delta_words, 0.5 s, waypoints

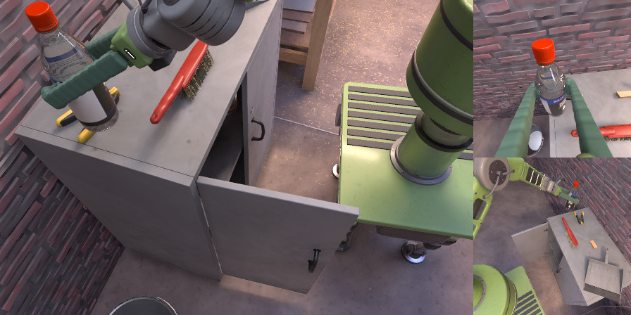R -298 430 441, -78 57 24, 30 0 95, 76. Camera 1550, -3 85 53, 100 4 0

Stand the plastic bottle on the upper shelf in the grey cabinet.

R right 177 up 11 near 25 cw 1 tipright 2 close 9
